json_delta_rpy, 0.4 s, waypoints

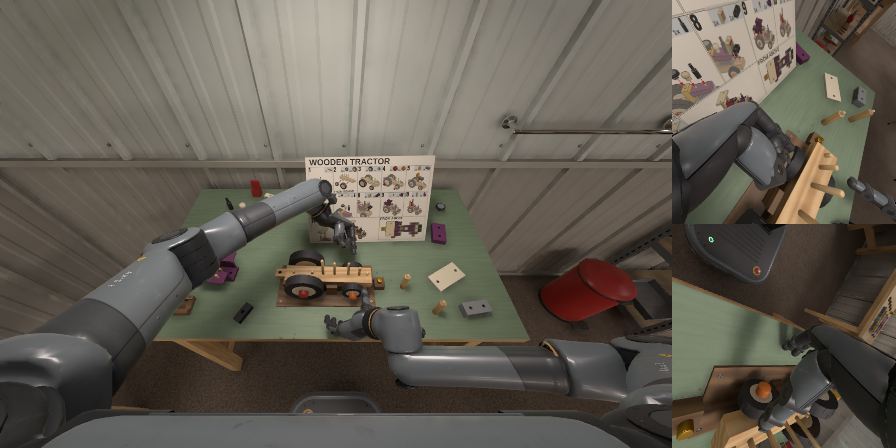R 369 -40 875, 83 17 -54, -51 62 -60, 96, tips 17 -13 122, 29 104 124, 6 107 125, -18 107 121. L 534 -45 912, -77 -29 -57, -60 62 50, 0, tips 23 -44 84, 24 -51 125, 6 -44 75, -13 -40 67. Base. Head 0 50. Camera 127 0 1526, 64 0 -77, 0 -100 0

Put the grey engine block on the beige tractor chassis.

{"right": {"position": {"x": 0.1, "y": -0.5, "z": -0.2}, "rotation": {"roll": 0.3, "pitch": -0.2, "yaw": -0.2}, "thumb": {"thumb_x": 0.1, "thumb_y": 0.3, "thumb_z": -0.3}, "index": {"index_x": 0.3, "index_y": 2.0, "index_z": 0.0}, "middle": {"middle_x": 0.0, "middle_y": 0.2, "middle_z": 0.0}, "ring": {"ring_x": -0.3, "ring_y": -0.6, "ring_z": -0.1}}, "left": {"rotation": {"roll": 0.5, "pitch": 0.0, "yaw": 0.0}, "grip": 0.69, "thumb": {"thumb_x": -6.0, "thumb_y": 54.7, "thumb_z": 38.8}, "index": {"index_x": 4.7, "index_y": -53.7, "index_z": -1.6}, "middle": {"middle_x": 0.0, "middle_y": 0.3, "middle_z": 1.1}, "ring": {"ring_x": 0.1, "ring_y": -0.1, "ring_z": 0.0}}, "base": {"forward": -0.1, "left": 0.0, "turn_left": 0.1}, "head": {"pan": 0.0, "tilt": 0.7}}
